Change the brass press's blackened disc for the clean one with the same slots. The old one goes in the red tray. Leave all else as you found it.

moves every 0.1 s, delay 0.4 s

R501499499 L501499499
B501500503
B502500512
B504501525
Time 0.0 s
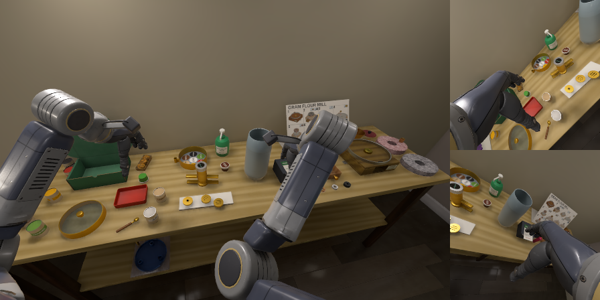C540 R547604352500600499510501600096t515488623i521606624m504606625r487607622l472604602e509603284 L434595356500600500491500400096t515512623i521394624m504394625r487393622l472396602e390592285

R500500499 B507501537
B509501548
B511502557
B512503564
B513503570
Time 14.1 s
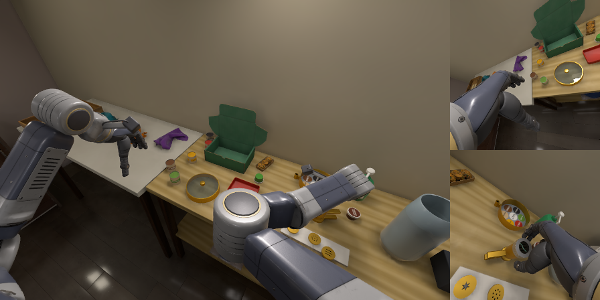C540 R586639350499600499569501572057t515511625i523583626m506582625r490540566l479539559e504576291 L434595356500600500491500400096t515512623i521394624m504394625r487393622l472396602e390592285

R502500499500541500500
R502499499500544500500e522506516
R502500499500549500500
R501500500501553500500e543493530
R501500499501555500500
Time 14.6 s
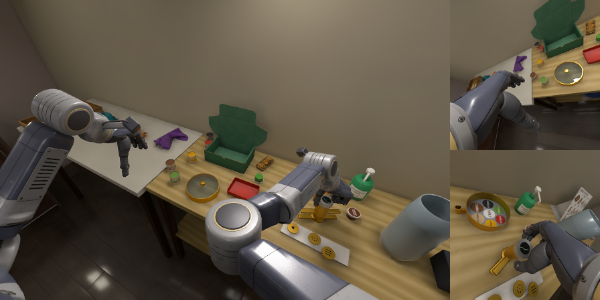C540 R586639350499600499599501513057t515511625i523583626m506582625r490540566l479539559e506582291 L434595356500600500491500400096t515512623i521394624m504394625r487393622l472396602e390592285

R501499499501549501500
R501499498500528501500
R501499498500509501500
hold
hold
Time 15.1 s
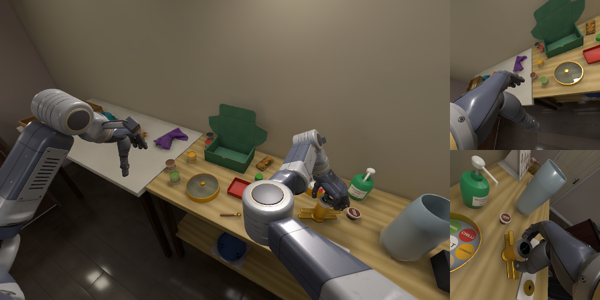C540 R587639350501600500569499427057t515511625i523583626m506582625r490540566l479539559e528579304 L434595356500600500491500400096t515512623i521394624m504394625r487393622l472396602e390592284

hold
hold
R500501500
R500501500
hold
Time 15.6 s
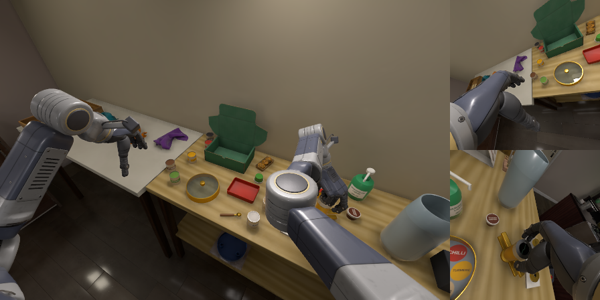C540 R587638350500600500556500417057t515511625i523583626m506582625r490540566l479539559e531579305 L434595356500600500491500400096t515512623i521394624m504394625r487393622l472396602e390592285

hold
R501500498t500505500i500495500m500494500
R501500498501500500500t500511500i500489500m500488500
R501499498i500488500m500488500
Rt500505500i500494500m500494500
R500499499500499500500t501508498i500496499m500496498
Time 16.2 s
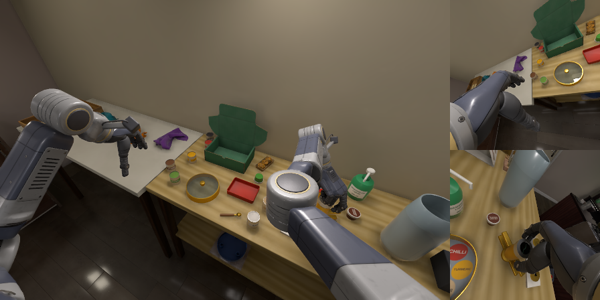C540 R587639350500600500556500417057t515511625i523583626m506582626r490540566l479539559e531579305 L434595356500600500491500400096t515512623i521394624m504394625r487393622l472396602e390592284

Rt502526493i499489497m500489496r500501498l500500498
R501499499500499500500t504541485i498481494m500481492r500500497l501500497
R501499498500495500500t504544482i498478493m499479491e496498499
R501500498500477500500t505544482i497476493m499477491r500500497l501501497e476502491
R500501498500458500500r500500497
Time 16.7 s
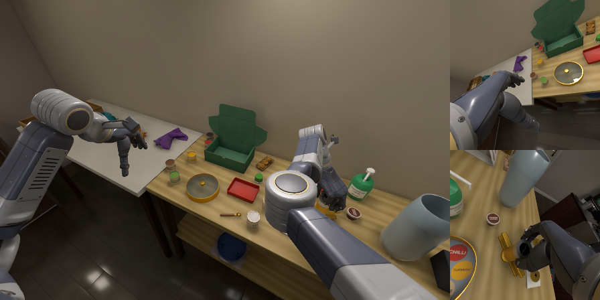C540 R587639350500600500557500418042t515517625i524574626m506574626r490540566l479539559e530579305 L434595356500600500491500400096t515512623i521394624m504394625r487393622l472396602e390592285

R500503498500448500500t504543483l500500498
R500503498500446500500t502540485i497478494m500479493r500500497l500500498e458508472
R501503499500448500500t501536488i498480495m500481494l500500498
R501503499500451500500t500532490i498482496m500483495r500501497l500501498e476476487
R501503499500459499500t499530491i498483496m501485495l500501498e487456498
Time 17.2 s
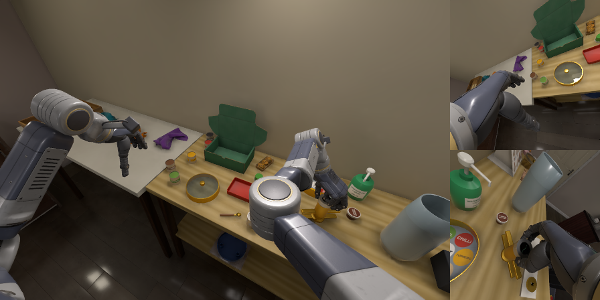C540 R587639350499600500581501441038t517520624i524573625m505573625r490540561l479540555e519581301 L434595356500600500491500400096t515512623i521394624m504394625r487393622l472396602e390592284

R500503498500468499500t499528492i498485496m501486495e499452505
R500503498499473500500t499526493i498485497m501487496r499501499l500501499
R500504497499475500500t499527493m500486496e514461509
R500504497500475500500t500533490i498482496m500483495r499501499
R500504497500476501500t501536488i497480495m500482494r500501499e525463511
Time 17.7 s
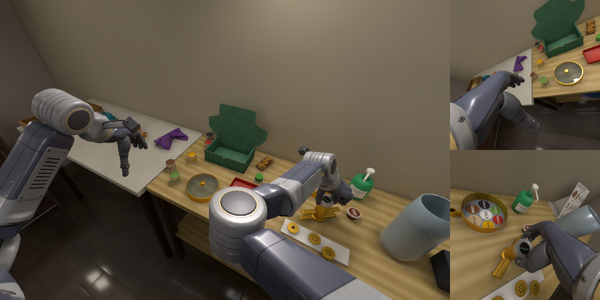C540 R587639350500600500594500534039t516520624i524574625m506573625r491541557l479541552e504567293 L434595356500600500491500400096t515512623i521394624m504394625r487393622l472396602e390592285

R501504497499477501500t502537487m500481493r500502499e522478510
R501504498499478500500e514496508
R500504499500477500500m499481493e508508507
R500504499500472501500t502538487e511516510
R501504499499461501500e521518515
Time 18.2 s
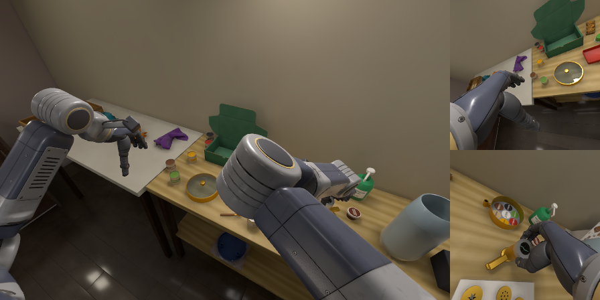C540 R587639350500600500569500573039t515519624i524573625m506573625r490542556l478542551e514548297 L434595356500600500491500400096t515512623i521394624m504394625r487393622l472396602e390592285

R501504500499451501500t502536488i498481495m500482494e533517519
R501504500500446501500t502535489e542517520
R501504500500444502500t502534489i498482495m500483494e546517518
R500504499500443502500t502533490i498483496e546518514
R500504499500444501500m501484495e546519511
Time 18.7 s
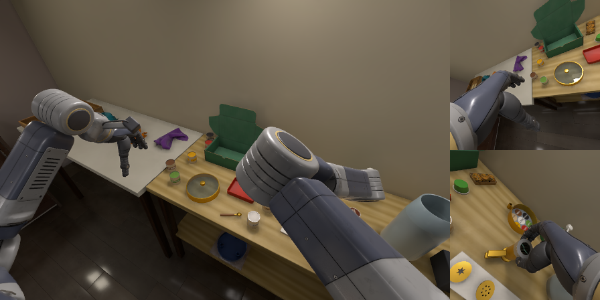C540 R587639350501600499517501599039t515519624i524573625m505573625r490543556l478542551e524554304 L434595356500600500491500400096t515512623i521394624m504394625r487393622l472396602e390592285

R500504499499444501500e542520507
R500504499499444501500e539521505
R501504498499444501500t502533490i497484496e536524501
R501504498500451501500e529521499
R500504498500472501500e517512499
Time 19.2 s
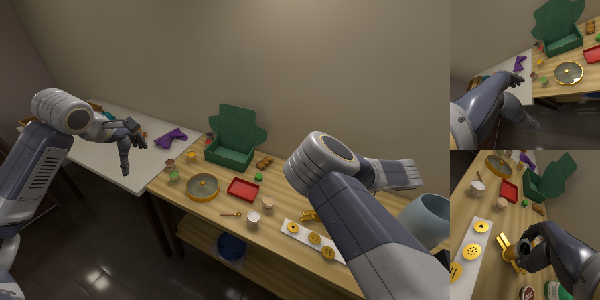C540 R587639350501600500431501572039t515519624i525572625m506573625r490543556l478542551e542560309 L434595356500600500491500400096t515512623i521394624m504394625r487393622l472396602e390592285

hold
hold
R500503499t502530492i497485497m499486496
R500502499t500514498i499493499m500493499
R500501499t500499500i501500500m501500500
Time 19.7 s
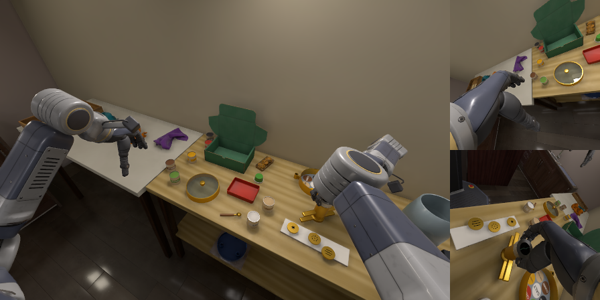C540 R587639350501600501400501493039t515519624i525573625m507573625r490543556l478542551e557568310 L434595356500600500491500400096t515512623i521394624m504394625r487393622l472396602e390592285

R500500499t500498500i500501500m501502500
R501499498t500498500i500503500m500503500 L501499499
R501498498500504500500t500497500i500504500m500504500
R500498499500523500500t500492500i500509500m500509500r500499502l500499501
R500499499500543500500t500494500i499507500m500507500r500498506l500499503e478486501
R500499498500553500500t500497500i499504500m499504500r500499504l500499503
R500499498500555500500r500497504l501498506e467481497
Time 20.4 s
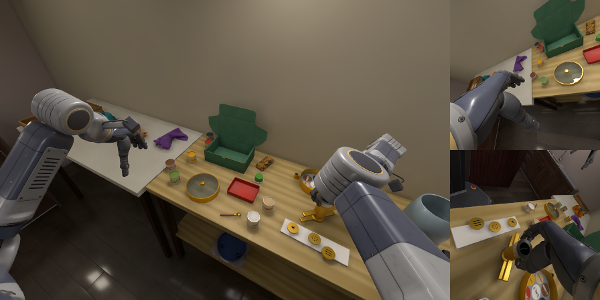C540 R587639350500600500400500493044t515516625i525575625m507575625r490543556l478542551e557568310 L434595356500600500491500400096t515512623i521394624m504394625r487393622l472396602e390592285

R500500498500555500500t500501500r500498504l500499503
R500500498500555500500l500500503e459483491
R501499498500555499500l500500502
R501499498500554499500r500500502e456487484
R501500498500553499500
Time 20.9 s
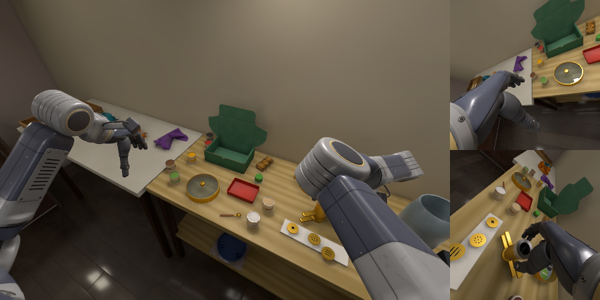C540 R587639350500600500423500564058t515510625i524583625m506583625r490541561l478540555e544561309 L434595356500600500491500400096t515512623i521394624m504394625r487393622l472396602e390592285

R501499499500551499500l501500501e465486481
R501499499500541499500r500501501e479480485
R501499500500529499500
R501500500500523499500e496487494
R500500500500521500500
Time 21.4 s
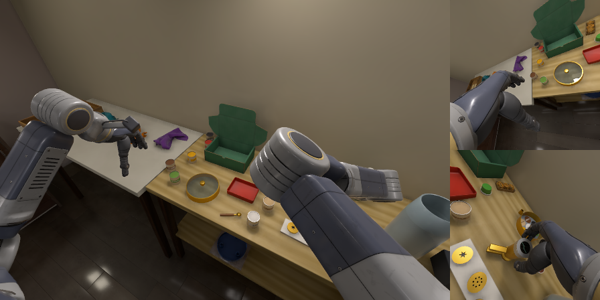C540 R587638350499600499516501599057t515511625i524583625m506583625r490539565l478539559e521553302 L434595356500600500491500400096t515512623i521394624m504394625r487393622l472396602e390592285

R500499501501521500500e488510495
R501499500501523500500e475535492
R501499500500524500500e472551490
R501499499500525500500e478556490
R501500499501526500500e489553492
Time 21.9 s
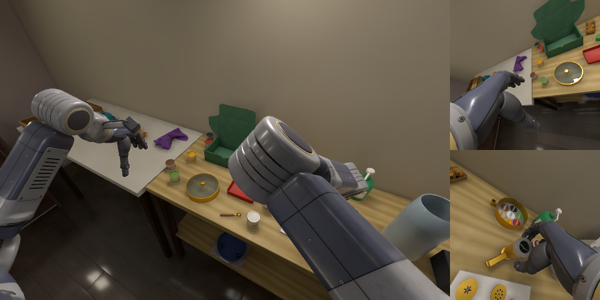C540 R586639350499600499571501571057t515511625i524583625m506583625r490540566l479539559e513547296 L434595356500600500491500400096t515512623i521394624m504394625r487393622l472396602e390592285

R501500500501531501500e498552494
R501500500501540501500e512552501
R501501499500547500500
R501501499500552500500
R501500499501555501500
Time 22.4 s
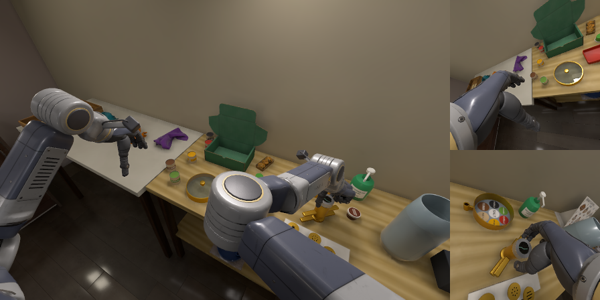C540 R587638350500600499593501537057t515511625i524583625m506583625r490540566l479539559e503569292 L434595356500600500491500400096t515512623i521394624m504394625r487393622l472396602e390592285

R501500498501556501500e552484533
R501499499500549501500
R501498500501528501500
R501498499
R500498499501501502500
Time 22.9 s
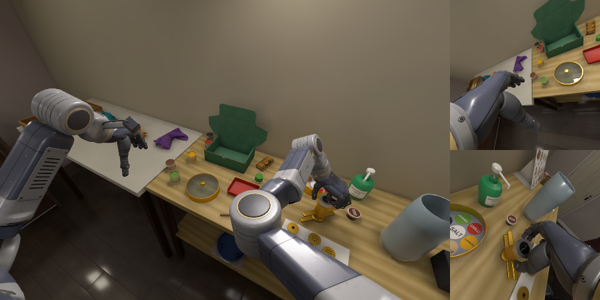C540 R587639350501600500582500442057t515511625i524583625m506583625r490540566l479539559e522581302 L434595356500600500491500400096t515512623i521394624m504394625r487393622l472396602e390592285

hold
hold
R501501500t500506500i500494500m500494500
Rt500512500i500488500m500488500
Ri500488500m500488500
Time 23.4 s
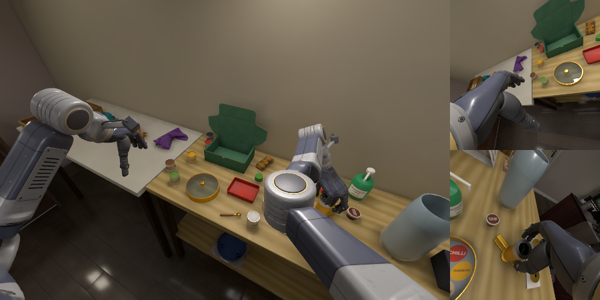C540 R587638350500600500556500417057t515511625i524583625m506583625r490540566l479539559e530578305 L434595356500600500491500400096t515512623i521394624m504394625r487393622l472396602e390592285

R500499500t500509500i500494500m500495500
R500500500500499500500t500507499i499496499m500497499
Rt502525494i498488497m500489496r500500497l500500498
R501500499500499500500t504540485i497480494m500481492
R501500499500495500500t505543482i497477493m500479491r500500497l501500497e497499499
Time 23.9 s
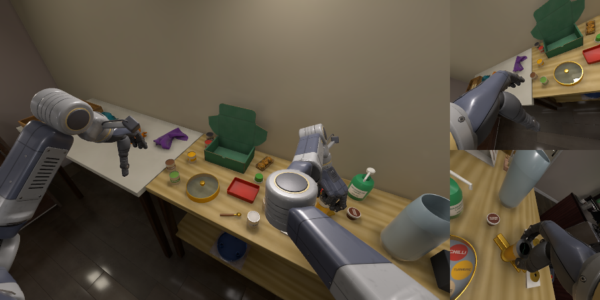C540 R587638350500600500557500418042t515518625i524574626m506574626r490540566l479539559e530578305 L434595356500600500491500400096t515512623i521394624m504394625r487393622l472396602e390592285

R501501498500477500500t505544482i497475493m499477491r500500497e476503491
R500503498500458500500r500500497l501500498
R500504498500448500500r500500497l500500498e452512473
R500506498500446500500t503542483i497476493m501479492r500500497l500500498e458509472
R501506498500448500500t502539485i498477494m501480493l500500498e467502476
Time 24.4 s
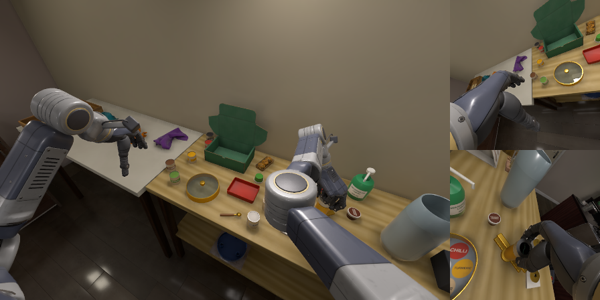C540 R587639350500600500563500423038t515520624i524573625m506573625r490540563l479539557e525579303 L434595356500600500491500400096t515512623i521394624m504394625r487393622l472396602e390592284

R501505499499451500500t501537487i498478494m501481494r500501497l500501498e477479487
R501505498499459500500t501535488i498480495m500482494l500501498e489457499
R500505498500468500500t501534488i497481495m500483494l500501498e499452505
R500506498500474500500t502533490i497482496m500484495r499501499e507459507
R500506497499476500500t502532490i497483496l500501499e513462508
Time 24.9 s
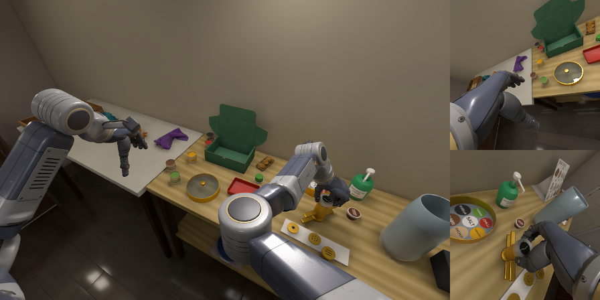C540 R587639351499600500600501506038t516520624i524573625m506572625r490540559l479540554e505578292 L434595356500600500491500400096t515512623i521394624m504394625r487393622l472396602e390592285

R500506497499476500500t503536488i497481495m500483494r499501499e518464509
R500506496499476501500m500482494r500502499e519475509
R501506496499476501500t503537487i498480494
R501506497499476501500t503539486i498479494m500481493
R500506498499475501500
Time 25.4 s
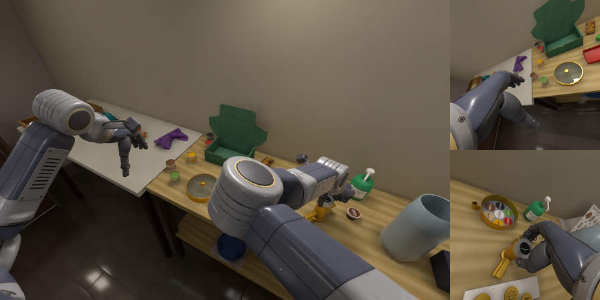C540 R587639351500600500581500559039t515519624i524573625m506573625r490541557l478541551e510553296 L434595356500600500491500400096t515512623i521394624m504394625r487393622l472396602e390592285

R500506498499469501500e513516511
R500506498500458501500e524517516
R500506499500449501500e536518520
R500506500500445501500t504538487i496480495e544516520
R500506500499443501500e549518518
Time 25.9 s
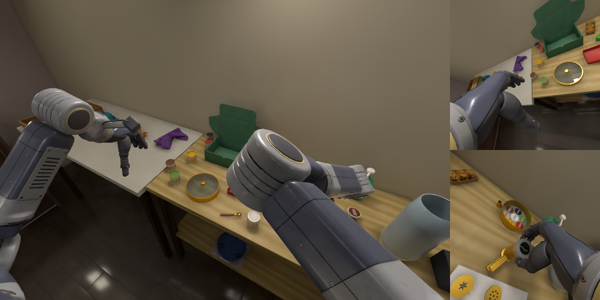C540 R587639351500600499551500586038t515519624i525572625m507573625r490543556l478542551e515552299 L434595356500600500491500400096t515512623i521394624m504394625r487393622l472396602e390592285

R500506499499443501500e548519514
R500506499500444501500t504538487i497481495m499482494e545521510
R500506499500444501500e542521506
R501506499499444501500e538521502
R501506499499444501500e538520500
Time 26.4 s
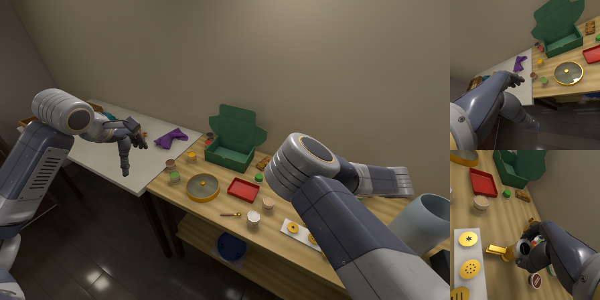C540 R587639351501600500462501592038t515519624i525572625m507572625r490543556l478542551e533559308 L434595356500600500491500400096t515512623i521394624m504394625r487393622l472396602e390592285

R501506498499455501500
R501506498499477501500
R500506498500493500500
hold
hold
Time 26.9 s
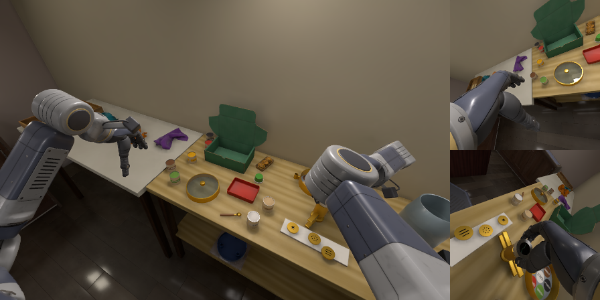C540 R587639351501600501400501505038t516519624i524572625m506572625r490543556l478542551e557570310 L434595356500600500491500400096t515512623i521394624m504394625r487393622l472396602e390592285

hold
hold
hold
hold
hold
hold
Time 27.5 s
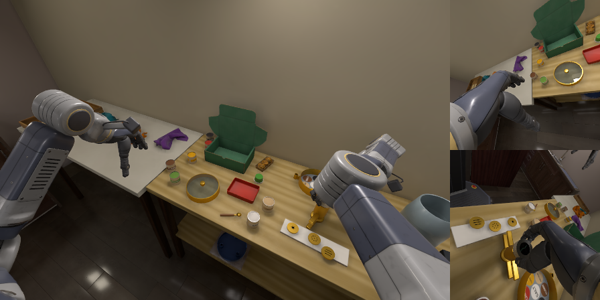C540 R587639351501600501400501492038t516519624i524572625m506572625r490543556l478542551e557570310 L434595356500600500491500400096t515512623i521394624m504394625r487393622l472396602e390592285

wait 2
Rt502538487m500483495
hold
Rt501533490i498483496m500486496
R501505499t500514498i499493499m500494499
R501503499t501499500i500501500m499500500
R500502499t501498500i500502500m500502500
R501501499t501497500i500503500m500503500
R501498499500501500500t500497500i500504500m500504500
R500496498500503500500t500492500i499509500m500509500r500498503l500500502
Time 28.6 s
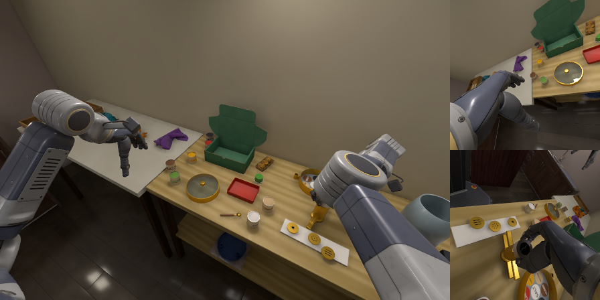C540 R587639351501600501400501492040t515518624i524572625m506572625r490543556l478542551e557570310 L434595356500600500491500400096t515512623i521394624m504394625r487393622l472396602e390592285

R499497498500519500500t500495500i499508500r500497504l500499503
R500498499500540500500t500497500i499504500m501504500r500498506l501497504e480487501
R501499499500551500500t499500500l501498505
R500500498500554500500t499501500l500500503e467484498 Le501500502
R500500498500555500500r500500502l500500503
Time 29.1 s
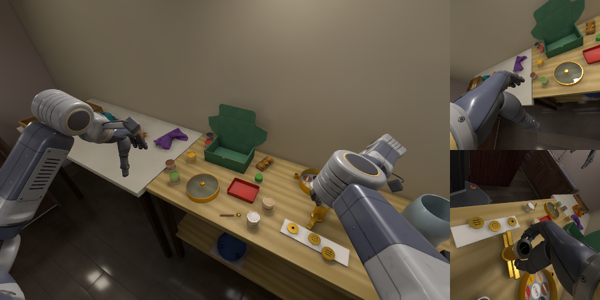C540 R587639350501600500400501494051t516513624i524579625m506578625r490543557l478542551e556570310 L434595356500600500491500400096t515512623i521394624m504394625r487393622l472396602e390592284

R500499498500555500500t500501500r500500502e460484492
R501499498500555499500r500500502
R501500498500555499500r500500502l501500501e454487484
R501500498500554499500r500500502
R501500498500552499500e461488480
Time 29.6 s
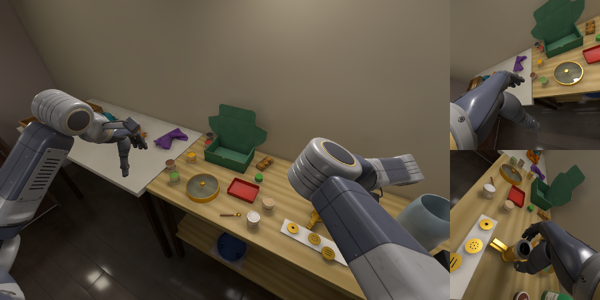C540 R586639350500600499434501575057t515511624i523583625m507582625r490541563l478540557e540562309 L434595356500600500491500400096t515512623i521394624m504394625r487393622l472396602e390592285

R501499499500543499500e476481484
R500499500501532499500
R501500500500525499500e493487493
R500500500500523500500
R500499501501523500500
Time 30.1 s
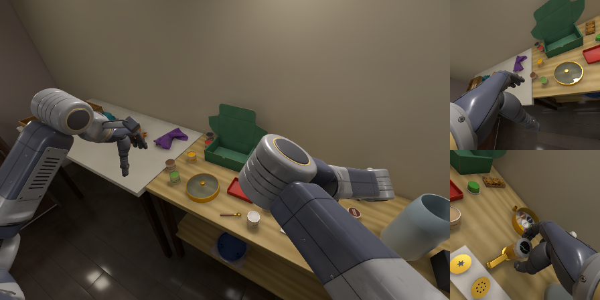C540 R587639350499600499539501592057t515511624i523583625m507582625r490540566l479539559e515552299 L434595356500600500491500400096t515512623i521394624m504394625r487393622l472396602e390592285

R501499500501524500500e479532492
R501499500500525500500e476549490
R501500499500526500500e482555490 Le500500501
R501500499501526500500e491552492
R501500500501531501500
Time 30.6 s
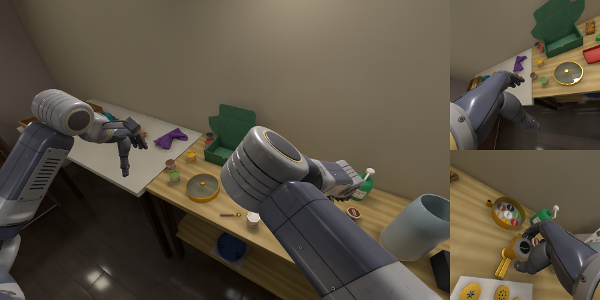C540 R586639350499600499574501567057t515511624i523583625m507582625r490540566l479539559e511549296 L434595356500600500491500400096t515512623i521394624m504394625r487393622l472396602e390592285

R501500500500539501500
R501500499500545500500
R501501499501550500500e531507521
R501501499501554501500
R501500499501556501500
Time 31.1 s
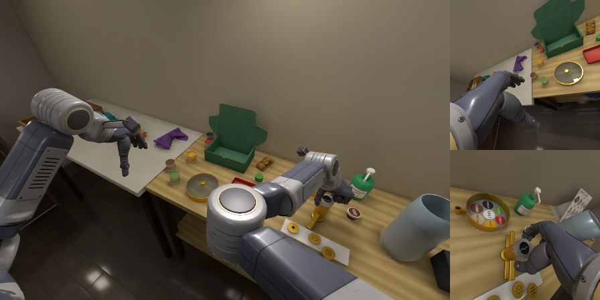C540 R587638350499600500597501523057t515511624i523583625m507582625r490540566l479539559e504574292 L434595356500600500491500400096t515512623i521394624m504394625r487393622l472396602e390592285

R501499498500549501500e555489527
R501499499500528501500
hold
hold
R500499498
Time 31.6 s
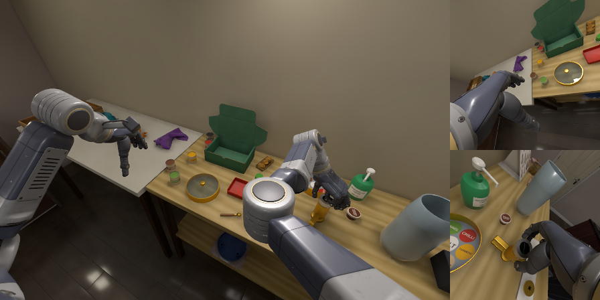C540 R587639350500600500575500434057t515511624i523583625m507582625r490540566l479539559e522579302 L434595356500600500491500400096t515512623i521394624m504394625r487393622l472396602e390592285

hold
hold
Rt500506500i500494500m500494500
Rt500512500i500488500m500488500
Rt500512500i500488500m500488500
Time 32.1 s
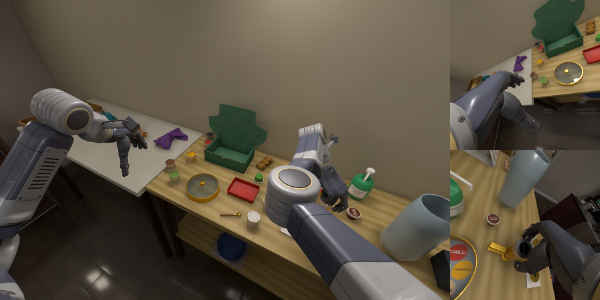C540 R587638350500600500557500418057t515511624i523583625m507582625r490540566l479539559e530576306 L434595356500600500491500400096t515512623i521394624m504394625r487393622l472396602e390592285

Rt500504500i500498500m500498500
Rt502519496i499493498m499492497r500500498l500500499
R500500500500499500500t503536488i498485496m499485494r500500497l500500497
R501500499t504543483i498479494m499480492
R501500498500495500500t504541484r500500497l501500497
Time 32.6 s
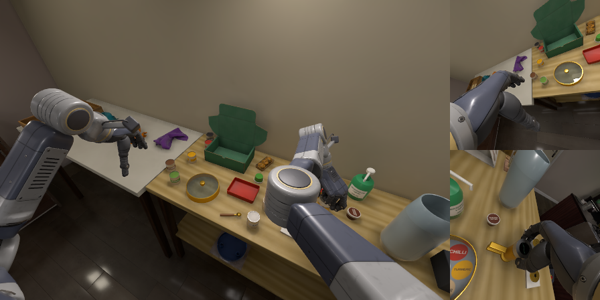C540 R587638350500600500557500418042t515517625i524574626m507574626r490540566l479539559e530576306 L434595356500600500491500400096t515512623i521394624m504394625r487393622l472396602e390592285

R501501498500477500500t504543482i498476493m500476491r500500497
R501503499500458500500l501501498e457509480
R500505499500448500500r500500497l500500498
R500506499500446500500t504542483l500500498e458507473
R500506499500449500500t504541484i496477494m499477492r500501497l500500498e467499477
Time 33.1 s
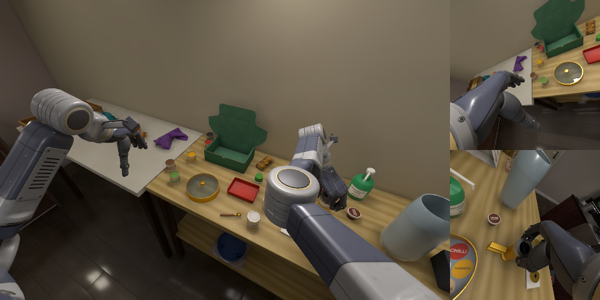C540 R587638350500600500563500423039t516521624i524574625m505574625r490540562l479539556e525577304 L434595356500600500491500400096t515512623i521394624m504394625r487393622l472396602e390592284

R500505499500454500500t504540485i496478494m499478492l500501498e477483486
R500506499499460500500t504538486i497479495m499479493r500501498e487474494
R500506498499467500500t504537486r499501498l500501499
R500505498500471500500m500480493l500501499
R500506498500473500500r499501499
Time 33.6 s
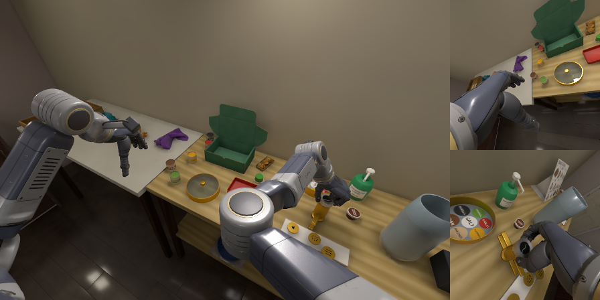C540 R587639351499600500600501496039t515521624i525574625m506574625r490540559l479540553e508579294 L434595356500600500491500400096t515512623i521394624m504394625r487393622l472396602e390592285

R500506498499474500500t504539486m500479493r500502499l500501500e517463511
R500506497499475501500e521466512
R500506497499475501500e518484510
R500506497499474500500e512500508
R500506497499473500500
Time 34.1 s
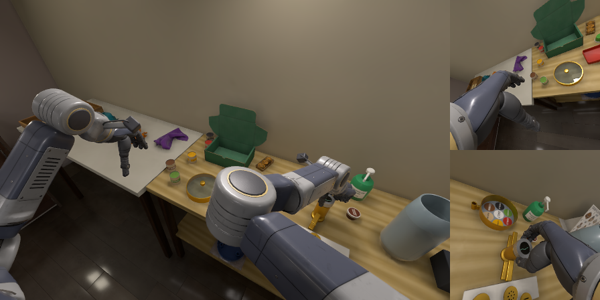C540 R587639351500600500583500556039t515520624i524574625m505574625r490542556l478541551e506563294 L434595356500600500491500400096t515512623i521394624m504394625r487393622l472396602e390592285

R500506498499465501500
R500506498499454501500e531518519
R500506499499447501500e540516521
R500506499499445501500e547516520
R500506499499444501500e547515516
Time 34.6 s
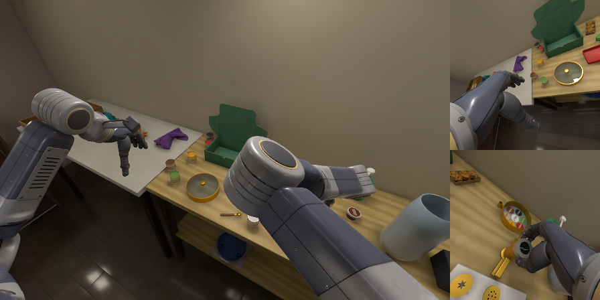C540 R587638351501600500542500591039t515520624i524574625m505573625r490543556l478542551e516557300 L434595356500600500491500400096t515512623i521394624m504394625r487393622l472396602e390592285

R499506499499444501500t503539486m501481493e547517513
R500506499499444501500e546518509
R500506499499444501500t503538487i497481495e542520505
R500506498499444501500e539521502
R500506498499444501500e538520500
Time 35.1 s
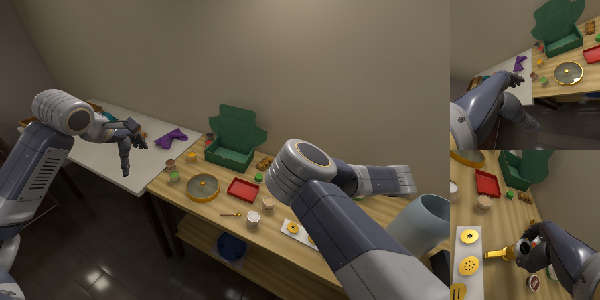C540 R587638351502600500447501585039t515520624i524573625m505573625r490543556l478542551e538563309 L434594356500600500491500400096t515512623i521394624m504394625r487393622l472396602e390592285

R501506497500460501500e527513499
R501506497500483500500t503539486e510507499
R500506498
hold
Rt504540485i498480494
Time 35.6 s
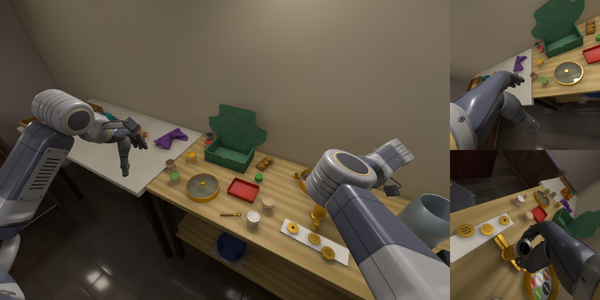C540 R587638351501600501400501500039t515519624i524573625m507573625r490543556l478542551e556571310 L434595356500600500491500400096t515512623i521394624m504394625r487393622l472396602e390592285

hold
hold
Rt504542484i497481495
Rt503530491i497486497m499486496
R500504499t501509498i499496499m500496499
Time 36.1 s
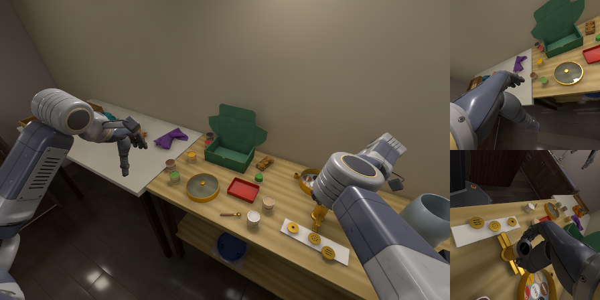C540 R587638351501600501400501493039t514519624i524572625m507573625r490543556l478542551e557571310 L434595356500600500491500400096t515512623i521394624m504394625r487393622l472396602e390592285

R500503499t501499500i500501500m500501500
R501502499t501498500i501503500m500502500
R501500499t501498500i500503500m500503500
R500497498500501501500t500496500i500504500m500504500r500500501
R500496498500506500500t500493500i499509500m500509500r500499502l500500503
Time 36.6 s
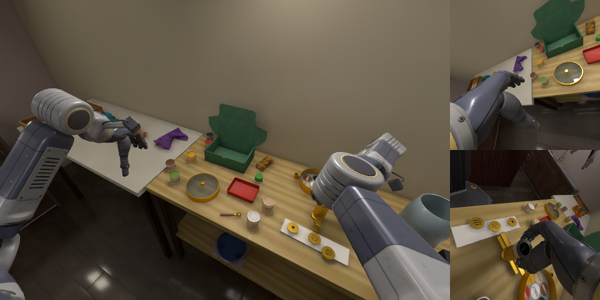C540 R587638350501600501400501493041t514517624i525573625m507573625r490543556l478542551e556571310 L434595356500600500491500400096t515512623i521394624m504394625r487393622l472396602e390592285

R500498499500526500500t500495500i499507500m500506500r500498506l501498505
R500499499500547500500t501498500i499503500r500499503l501497504e475488501
R500499498500556500500r500498506l501498504
R500499498500557500500r500499505l500499504e461483496
R500499498500557500500l500500503
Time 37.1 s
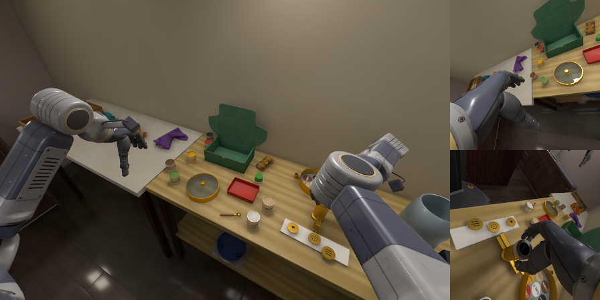C540 R587638350501600500401501510057t514511624i524582625m507582625r490542558l478541554e553570310 L434595356500600500491500400096t515512623i521394624m504394625r487393622l472396602e390592285

R501500498500557500500e457485490
R501500498500557499500r500500501
R501500498500557499500e453487481
R501500498500554499500
R501499498500550499500e466485480
